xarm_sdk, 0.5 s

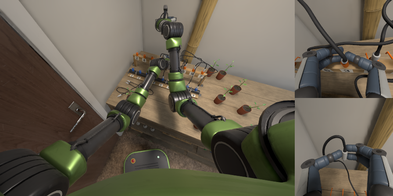R 855 -238 1252, 88 -43 -21, -42 -90 11, 5, tips 0 -11 128, 12 11 130, -12 12 130. L 766 -270 1022, 87 -31 -39, -44 -84 -32, 3, tips 0 10 129, 12 -9 130, -12 -10 131. Base. Camera 103 -11 1608, 50 -7 -86, -13 -99 0
right.set_servo_cartesian([855.2, -237.5, 1252.5, 151.8, -76.0, 2.6])
right.set_gripper_position(33)
right.move_thumb(0.0, -10.7, 127.5)
right.move_index(11.5, 11.0, 130.0)
right.move_middle(-11.5, 11.7, 130.2)
left.set_servo_cartesian([766.0, -269.7, 1021.8, -140.7, -59.9, -62.9])
left.set_gripper_position(18)
left.move_thumb(0.0, 10.3, 129.0)
left.move_index(11.5, -9.2, 130.1)
left.move_middle(-11.5, -9.7, 130.7)
base.move(0.0, 0.0, 0.0)

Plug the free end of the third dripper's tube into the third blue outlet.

right.set_servo_cartesian([855.1, -237.5, 1252.5, 151.8, -75.9, 2.5])
right.set_gripper_position(0)
right.move_thumb(0.0, -0.9, 121.6)
right.move_index(11.5, 3.2, 125.9)
right.move_middle(-11.5, 2.8, 125.9)
left.set_servo_cartesian([765.9, -269.7, 1021.8, -140.6, -59.9, -63.0])
left.set_gripper_position(159)
left.move_thumb(0.0, 22.2, 129.6)
left.move_index(11.5, -18.4, 130.7)
left.move_middle(-11.5, -19.4, 130.9)
base.move(-0.1, -0.2, 0.0)
